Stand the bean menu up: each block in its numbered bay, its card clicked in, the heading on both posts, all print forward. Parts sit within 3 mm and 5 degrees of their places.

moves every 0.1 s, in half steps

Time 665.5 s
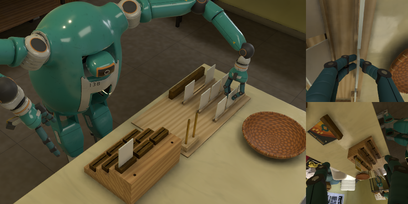C540 R432731485546588515468501595126t500425646i512574647m488574647e344679520 L608796625489598484577499436001t500510646i512491647m488492647e562705676

L500488500t500479488i500516492m500516492
L500474500t500476485i500518490m500518490
L501464496t500477486i500519490m500519490e499478502
L509452484
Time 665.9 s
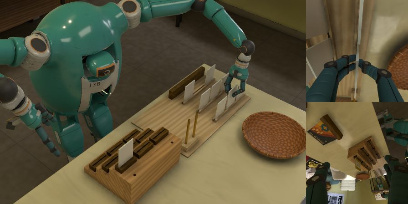C540 R432731485546588515468501595126t500425646i512574647m488574647e344679520 L608791625489598484577499436000t500508644i512493646m488493646e561703677

L513446469502500501500t500478487i500518491m500518491
L502436449
L479436432500502503500
L455440427500502503500
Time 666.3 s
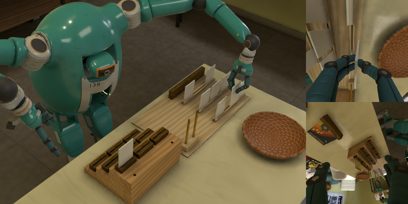C540 R432731485546588515468501595126t500425646i512574647m488574647e344679520 L607778615488598485577500436000t500508644i512493646m488493646e562699672

L438450428502500501500
L425458433
L420462437e497472492
L416466438500500503500
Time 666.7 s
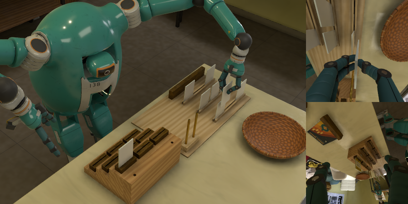C540 R432731485546588515468501595126t500425646i512574647m488574647e344679520 L592769600488598485577500436000t500508644i512493646m488493646e561693670

L414470440
L413472439
L413474439
L413476439
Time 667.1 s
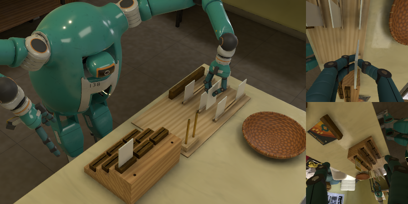C540 R432731485546588515468501595126t500425646i512574647m488574647e344679520 L573763587487598486577501436000t500508644i512493646m488493646e561690666

L414478437500502503500e501482453
L414480434
L414484434502500501500
L415488433
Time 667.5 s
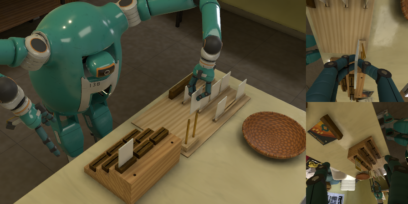C540 R432731485546588515468501595126t500425646i512574647m488574647e344679520 L555758573486598487576502435000t500508644i512493646m488493646e562686655

L418488430500500503500
L419492428
L422494425e483490415
L423494421
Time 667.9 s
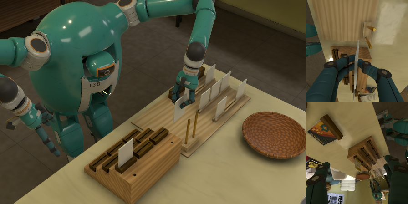C540 R432731485546588515468501595126t500425646i512574647m488574647e344679520 L537757558484598487576504435000t500508644i512493646m488493646e560685638

L423496421
L426498421500502503500
L430498419
L428496418
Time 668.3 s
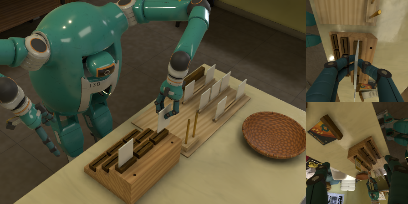C540 R432731485546588515468501595126t500425646i512574647m488574647e344679520 L521756540483598488576505435000t500508644i512493646m488493646e553685618

L430494419
L433496424499500502500
L442500435500500503500
L461508453
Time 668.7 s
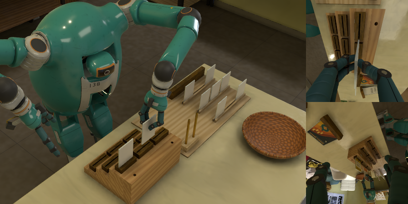C540 R432731485546588515468501595126t500425646i512574647m488574647e344679520 L507755524482598488575506435000t500508644i512493646m488493646e542687601

L478516473
L491514489
hold
L501500498
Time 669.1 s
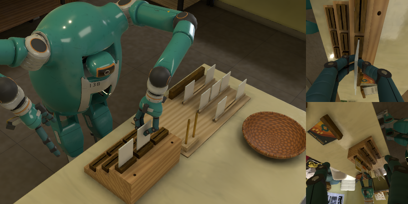C540 R432731485546588515468501595126t500425646i512574647m488574647e344679520 L504758521482598488575506435000t500508644i512493646m488493646e539689598

hold
hold
hold
L499508502500500497500
L499516502e495496496
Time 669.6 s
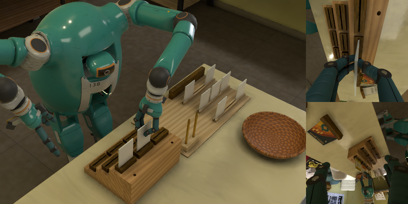C540 R432731485546588515468501595126t500425646i512574647m488574647e344679520 L504759521483598488575505435000t500508644i512493646m488493646e539689597

L499518502501500498500
L500516500
L500514500
L500510500
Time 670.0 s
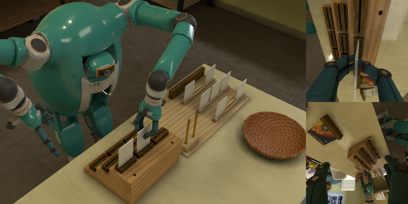C540 R432731485546588515468501595126t500425646i512574647m488574647e344679520 L504762521483598488576505435000t500507644i512493646m488493646e539690597

hold
hold
hold
hold
L500510500
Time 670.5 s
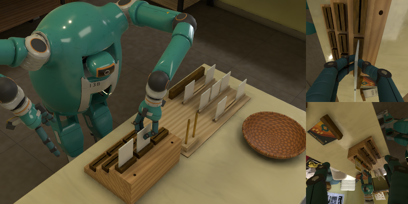C540 R432731485546588515468501595126t500425646i512574647m488574647e344679520 L504762521483598488576505435000t500507644i512493646m488493646e539690597

L500516500
L502518501
L502520501t500479488i500519491m500519490
L500518500
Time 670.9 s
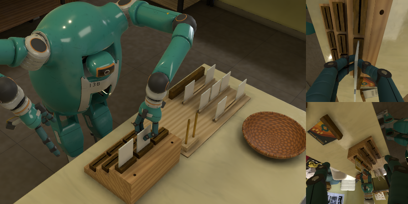C540 R432731485546588515468501595126t500425646i512574647m488574647e344679520 L504764521483598488576505435000t500507644i512493646m488493646e539691597

hold
L500506500
L500500500
L500496500
L500492500
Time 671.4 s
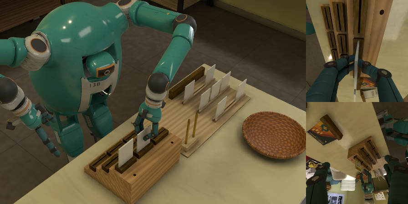C540 R432731485546588515468500595126t500425646i512574647m488574647e344679520 L504764521483598489576505435000t500508644i512493646m488493646e539691596

L500492500
L500494500
hold
hold
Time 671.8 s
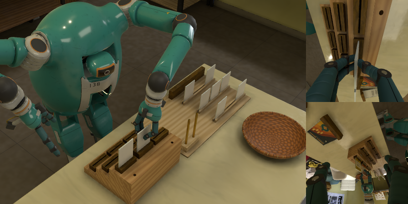C540 R432731485546588515468501595126t500425646i512574647m488574647e344679520 L504763521483598488576505435000t500508644i512493646m488493646e539691597

hold
L500504500t500489495i500510496m500510496
L500508500t500499500i500501500m500501500
L500508500t500501500i500499500m500499500
Lt500502500i500497500m500497500
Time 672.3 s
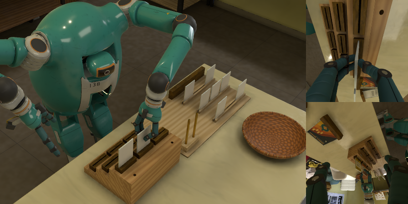C540 R432731485546588515468501595126t500425646i512574647m488574647e344679520 L504764521483598488576505435001t500510645i512491647m488491647e539691597

Lt500503499i500496499m500497499
Lt500505500i500495500m500495500
Lt500506500
Lt500504501
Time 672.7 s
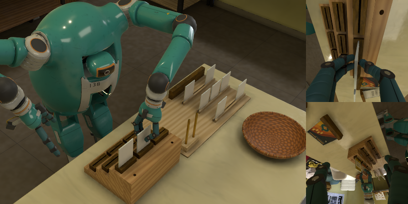C540 R432731485546588515468501595126t500425646i512574647m488574647e344679520 L504764521483598488576505435011t500515645i512487646m488487646e539691596

L500498500i500498500m500498500
L500492500
L500482500
L500470500
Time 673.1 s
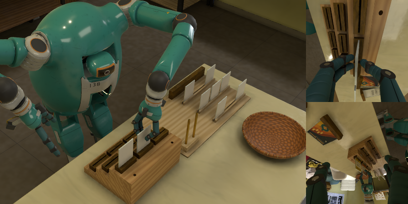C540 R432731485546588515468501595126t500425646i512574647m488574647e344679520 L504762521483598488576505435013t500516646i512485646m488485646e539690597

L500454500
L503440500
L515446516
L531462534
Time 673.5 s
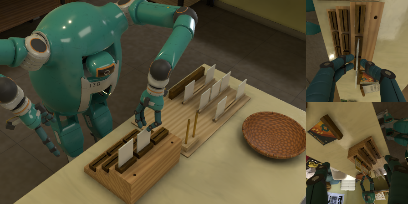C540 R432731485546588515468501595126t500425646i512574647m488574647e344679520 L506750523483598488576505435014t500516646i512485646m488485646e539685599

L551480557498500499500
L565494574
L571506587
L568514590
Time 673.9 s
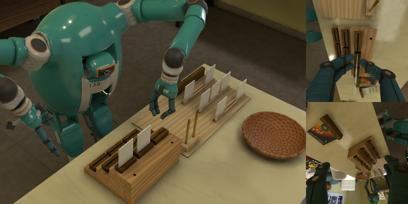C540 R432731485546588515468501595126t500425646i512574647m488574647e344679520 L520750539484598487576504435014t500516646i512485646m488485646e550682615

L564518589501498498500
L564524589
L562526587e530504591
L561530589500500500500e524506595
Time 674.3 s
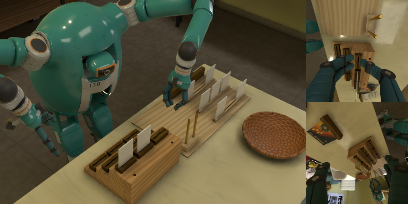C540 R432731485546588515468501595126t500425646i512574647m488574647e344679520 L533755558485598487576503436014t500516646i512485646m488485646e558683635

L561530589e517506594
L561530589e513512593
L561530589501500498500
L561532589500500497500
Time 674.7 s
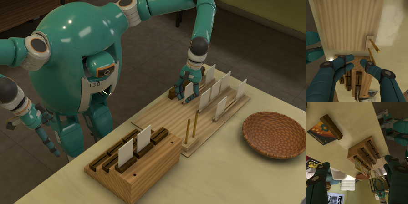C540 R432731485546588515468501595126t500425646i512574647m488574647e344679520 L546761577486598486576502436014t500516646i512485646m488485646e561686655

L562528587
L562528587
L562528587
L562528587
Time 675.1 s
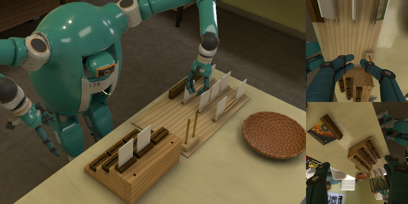C540 R432731485546588515468501595126t500425646i512574647m488574647e344679520 L560767596486598486576501436014t500516646i512485646m488485646e559689674

L562528587
L562526587498500499500
L564524589
L562522590
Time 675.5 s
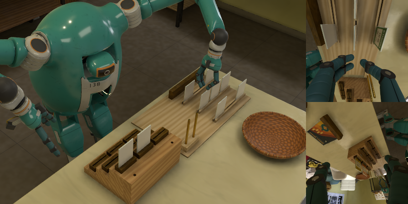C540 R432731485546588515468501595126t500425646i512574647m488574647e344679520 L573773615487598485576501435014t500516646i512485646m488485646e555690688

L564522589
L564522589500500497500
L559524582
L550526574
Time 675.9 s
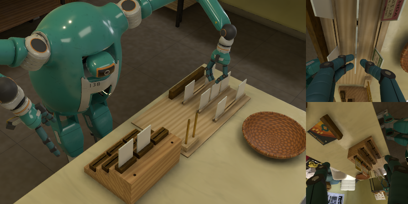C540 R432731485546588515468501595126t500425646i512574647m488574647e344679520 L586778633487598485576500435014t500516646i512485646m488485646e550691696

L535528551
L522526529
L511516512
hold
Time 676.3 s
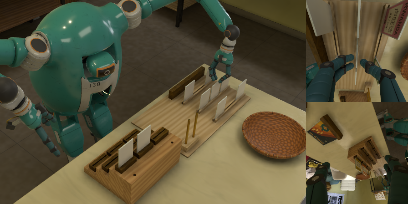C540 R432731485546588515468501595126t500425646i512574647m488574647e344679520 L591782639488598485576500435014t500516646i512485646m488485646e550692696

L500502500500498500500
hold
hold
hold
L498518499e504500493
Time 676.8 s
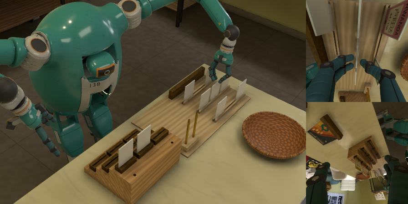C540 R432731485546588515468501595126t500425646i512574647m488574647e344679520 L590783639488598485577500436014t500516646i512485646m488485646e550692696

L497538500498500499500e508502488
L498554499
L500560500t500496500i500504500m500504500
L499548502t500495500
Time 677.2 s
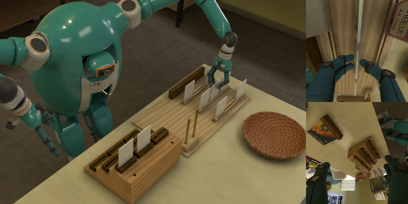C540 R432731485546588515468501595126t500425646i512574647m488574647e344679520 L590793639488598484577499436013t500515646i512485646m488486646e553694693

L500526500t500495500i500505500m500504500
L500508500t500495500i500505500m500505500
Lt500495500i500505500
Lt500495500i500505500m500505500
